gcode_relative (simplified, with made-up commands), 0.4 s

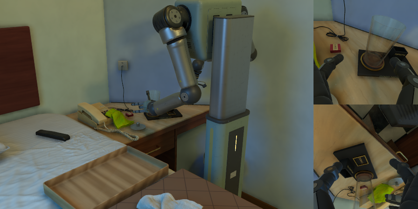R 384 -201 132, 16 22 -96, -79 61 0, 92, tips 0 -56 145, 23 102 129, 0 54 147, -23 101 131. L 467 49 122, 83 -48 -27, -47 -88 13, 91, tips 0 57 146, 23 -101 130, 0 -51 147, -23 -102 129. Base. Camera -1055 1197 809, 74 -59 -34, -62 -78 -1

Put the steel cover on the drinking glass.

T1 G91 G1 X0.0 Y0.0 Z0.0 A0.0 B0.0 C0.0 S92.5
T2 G91 G1 X-7.0 Y27.6 Z-3.3 A6.0 B14.1 C5.9 S64.0
T2 M100 (thumb) 0.0 -8.8 -0.1
T2 M100 (middle) 0.0 12.8 -0.5
